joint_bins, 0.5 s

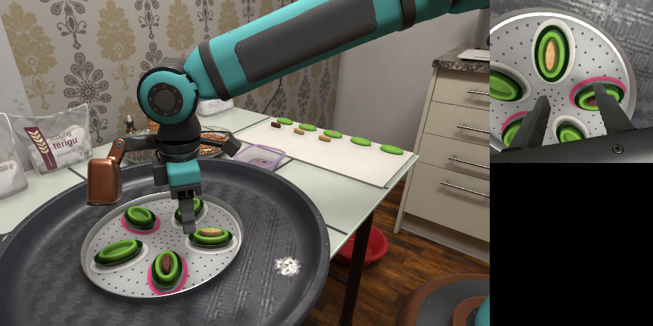R joints -27 11 101 0 67 -19, 673 319 95, 1 0 -100, -72 69 0, 54. Camera 343 678 449, 45 -76 -46, -87 -50 -2

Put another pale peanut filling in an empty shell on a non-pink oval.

161 111 149 128 125 71 124
